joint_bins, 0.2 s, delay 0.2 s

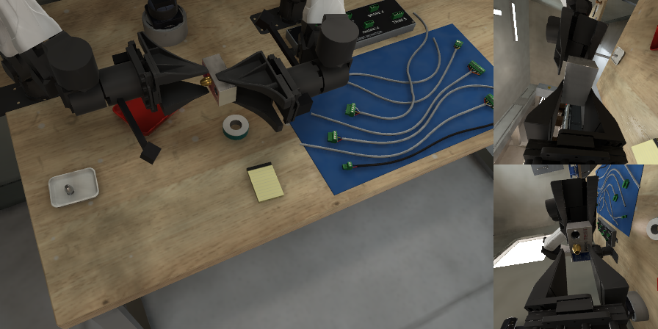R joints 20 -10 149 -43 20 -98, 342 -41 1007, -1 100 -4, 3 -3 -100, 42. L joints 22 17 128 -58 23 96, 351 -7 997, 1 -100 1, -7 -1 -100, 40. Camera 777 -190 1540, -44 25 -86, 42 91 4

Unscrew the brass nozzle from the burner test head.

125 126 114 147 126 213 143 129 110 127 145 128 39 101
